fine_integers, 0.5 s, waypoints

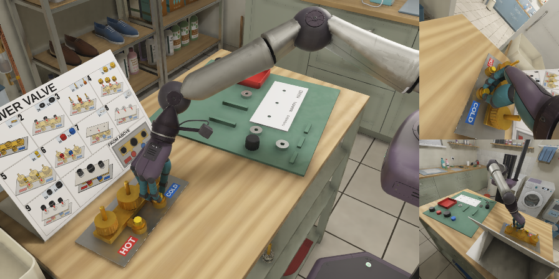R 572 419 904, 0 0 -100, -10 100 0, 9, tips 15 34 125, 25 58 126, 6 58 125, -10 43 56, -22 42 51. Base. Camera 117 830 1577, 45 -62 -64, -81 -59 0
57240,41862,90415,-1497,31380,-11,900,1539,3426,12454,2461,5827,12584,588,5825,12496,-1049,4253,5596,-2209,4201,5050,0,0,0

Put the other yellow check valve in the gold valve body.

57318,41455,92045,-1360,31397,-34,1891,1519,2800,12489,2438,6443,12601,591,6409,12492,-1070,4274,5582,-2153,4157,5078,-2,6,0
